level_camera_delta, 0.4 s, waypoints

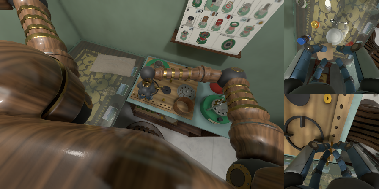R 31 703 318, 1 100 -1, -80 0 -60, 18, tips 0 -19 179, 19 0 178, 0 19 179, -19 0 179. L -693 346 169, 0 100 0, 76 0 65, 50, tips 0 35 179, 35 0 178, 0 -35 178, -34 0 178. Base. Camera 1556, 0 91 42, 100 0 0

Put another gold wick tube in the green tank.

R496526498501502501501t500501500i499500500m500500500r500500500 L501499499500501500501i500500500m500500500r500500500 B500500501
